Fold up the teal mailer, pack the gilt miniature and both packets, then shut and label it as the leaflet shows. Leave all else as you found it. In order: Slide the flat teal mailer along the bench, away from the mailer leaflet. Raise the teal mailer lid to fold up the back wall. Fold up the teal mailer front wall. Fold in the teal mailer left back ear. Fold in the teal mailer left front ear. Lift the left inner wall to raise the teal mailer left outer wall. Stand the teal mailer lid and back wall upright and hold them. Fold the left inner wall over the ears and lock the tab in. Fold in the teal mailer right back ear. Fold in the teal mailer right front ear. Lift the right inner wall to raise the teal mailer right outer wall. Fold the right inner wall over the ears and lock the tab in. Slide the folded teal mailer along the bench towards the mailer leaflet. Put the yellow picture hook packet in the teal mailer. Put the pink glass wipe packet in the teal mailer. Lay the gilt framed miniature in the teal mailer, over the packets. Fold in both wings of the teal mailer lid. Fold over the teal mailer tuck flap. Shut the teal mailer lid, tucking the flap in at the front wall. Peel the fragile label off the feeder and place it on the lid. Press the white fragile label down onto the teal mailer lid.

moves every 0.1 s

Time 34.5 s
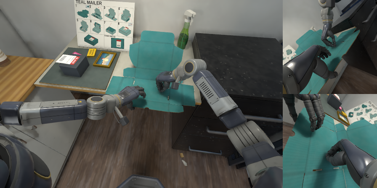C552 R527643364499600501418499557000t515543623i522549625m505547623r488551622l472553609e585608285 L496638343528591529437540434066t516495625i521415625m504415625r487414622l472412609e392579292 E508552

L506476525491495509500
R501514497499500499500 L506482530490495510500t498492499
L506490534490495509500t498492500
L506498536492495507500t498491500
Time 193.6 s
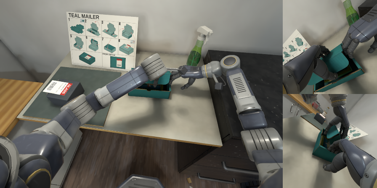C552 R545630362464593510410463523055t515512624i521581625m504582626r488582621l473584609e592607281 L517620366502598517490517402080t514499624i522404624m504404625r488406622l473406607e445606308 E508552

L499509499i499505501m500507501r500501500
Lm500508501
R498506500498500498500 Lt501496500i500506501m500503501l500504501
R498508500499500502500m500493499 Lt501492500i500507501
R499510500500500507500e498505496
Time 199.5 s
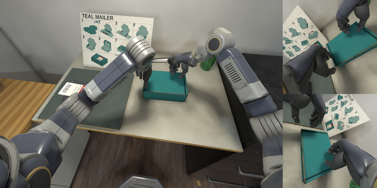C552 R542617367499600500430500571024t515528624i521566626m504567625r488567621l473569609e595594286 L505615353499599489491489401037t515479624i521427626m504427626r488427622l473425609e441604308 E508552

B504563505
B504563505
B504561504
B504556504
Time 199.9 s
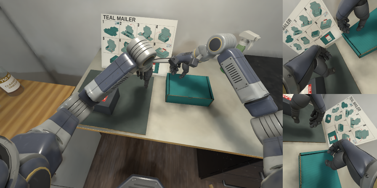C552 R543617367500600500430500571024t515528624i521566626m504567625r488567621l473569609e596595286 L506615352499599489491489401037t515479624i521427626m504427626r488427622l473425609e442604308 E508552

B503549504
B503540503
B502529502
B501516501
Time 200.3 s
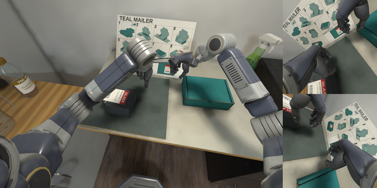C552 R544617367500600500430500571024t515528624i521566626m504567625r488567621l473569609e598595286 L506615352499599489491489401037t515479624i521427626m504427626r488427622l473425609e444604308 E508552

hold
hold
hold
hold
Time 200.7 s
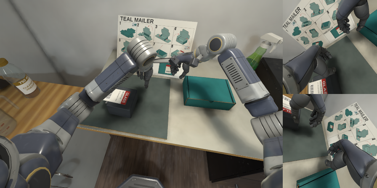C552 R543617367499600500430500571024t515528624i521566626m504567625r488567621l473569609e596595286 L506615352499599489491489401037t515479624i521427626m504427626r488427622l473425609e442604308 E508552

hold
hold
hold
hold
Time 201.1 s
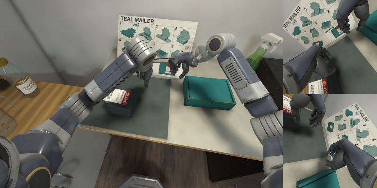C552 R543617367500600500430500571024t515528624i521566626m504567625r488567621l473569609e596595286 L506615352499599489491489401037t515479624i521427626m504427626r488427622l473425609e442604308 E508552

R518499494 L489498496506511498500
R535499490 L477496493512522495500
R541499488500501500500 L472496491514527494500
R540499489 L472496491514527494500
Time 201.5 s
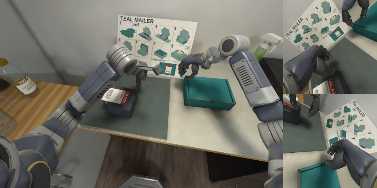C552 R555617364499600500430499572024t515528624i521566626m504567625r488567621l473569609e601596281 L498614351503600503464504407037t515479624i521427626m504427626r488427622l473425609e430612299 E508552

R541500489e515500484 L472496493512527494500
R542500490500501500500e515498485 L472496494510527493500
R543500490 L471496494509528492500
R542499489 L470496494508528492500
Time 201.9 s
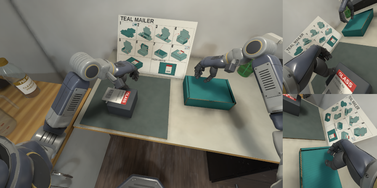C552 R571617361499600500431499572024t515528624i521566626m504567625r488567621l473569609e607597274 L488613349516598515435521427037t515479624i521427626m504427626r488427622l473425609e418620282 E508552

R541499489 L469496494507529492500
R540499489 L470497495506529492500
R541500489500501499500 L470499495504529491500
R541500490e510492490 L470500495503529490500e488488507
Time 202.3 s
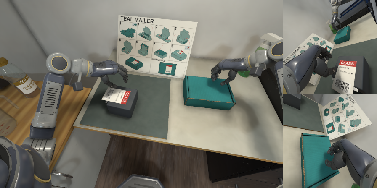C552 R592617356500600501431499573024t515528624i521566626m504567625r488567621l473569609e611596268 L474611346537592513414539468037t515479624i521427626m504427626r488427622l473425609e413620276 E508552

R541499490500501500500 L470501496502529490500
R541499489 L471503496501530490500
R541499489 L472506496500530490500
R538499490 L474508496499528491500e494476526
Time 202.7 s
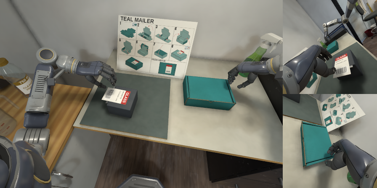C552 R610617352499600501432499573024t515528624i521566626m504567625r488567621l473569609e615593265 L462612344553585496416553507037t515479624i521427626m504427626r488427622l473425609e410614283 E508552

R524499493 L484505497499517495500e495482517
Le498492508
R500499498500501499500 L499500498500502501500
hold
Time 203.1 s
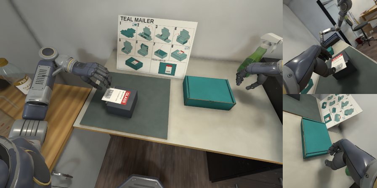C552 R617617350500600501433499574024t515528624i521566626m504567625r488567621l473569609e616591264 L458614343556582487421557520037t515479624i521427626m504427626r488427622l473425609e408609287 E508552

L500500499
hold
hold
L500500499
L501500499
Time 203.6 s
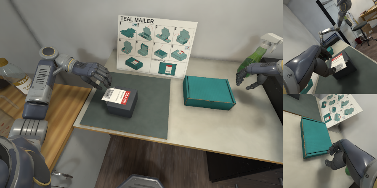C552 R617617350500600500433500574024t515528624i521566626m504567625r488567621l473569609e616591264 L458614343555582486420557520037t515479624i521427626m504427626r488427622l473425609e408609287 E508552

hold
hold
hold
L499513498e496500496
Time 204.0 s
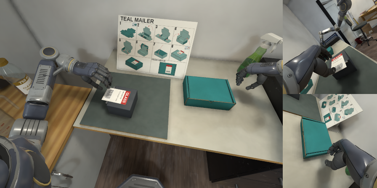C552 R617617350500600500433500574024t515528624i521566626m504567625r488567621l473569609e616591264 L458614343555582487420557520037t515479624i521427626m504427626r488427622l473425609e408609287 E508552

L499526497500499499500e496502493
L499524498e499504494
L499515499500500500500t500496500i500506500m500505500r500505500l500504500
L500507498t500495500i500507500m500506500l500505500
